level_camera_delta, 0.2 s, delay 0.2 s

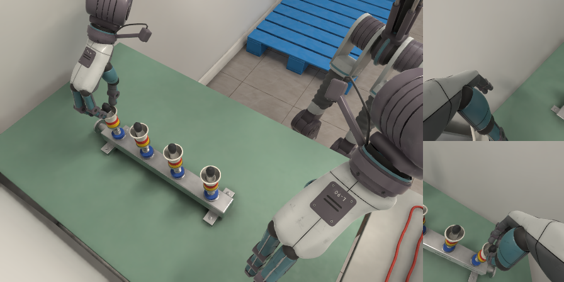R -283 606 516, -1 100 2, -62 0 -79, 23, tips 21 36 153, 34 79 155, 9 80 154. L 111 470 132, 0 100 0, 77 0 64, 119, tips 21 13 152, 30 -130 154, 6 -130 154. Base. Camera 794, -1 83 55, 100 2 0

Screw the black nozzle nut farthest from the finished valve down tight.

R499501500499447499501t500500500i500500500m500500500 L500501500500500500500m500500500 B500500500
